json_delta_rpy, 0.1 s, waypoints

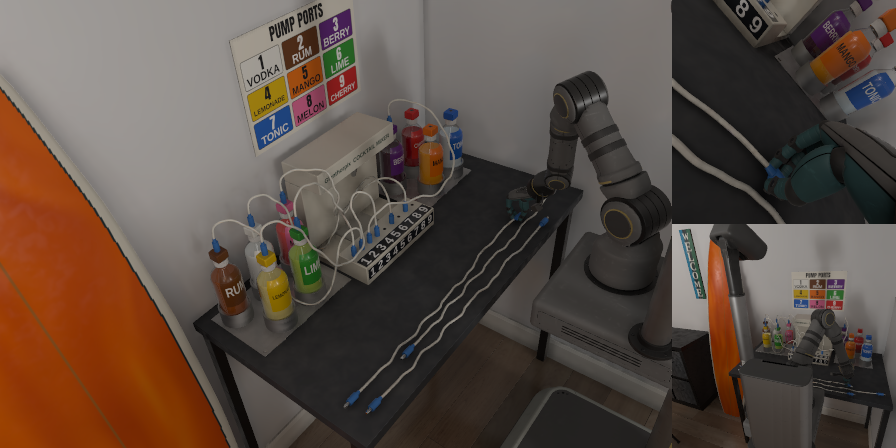R 398 -205 18, -1 -7 -100, 99 -13 0, 8, tips 13 29 105, 20 48 105, 5 50 106. Base. Camera -150 1048 1072, 56 -55 -62, -75 -65 -11

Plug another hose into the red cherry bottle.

{"arm": {"position": {"x": 0.2, "y": 0.0, "z": 12.6}, "grip": 0.00, "thumb": {"thumb_x": 1.9, "thumb_y": 21.5, "thumb_z": -8.9}, "index": {"index_x": -2.0, "index_y": -9.2, "index_z": -3.5}, "middle": {"middle_x": -0.1, "middle_y": -11.9, "middle_z": -5.3}}, "base": {"forward": -0.2, "left": -0.8, "turn_left": 0.0}}
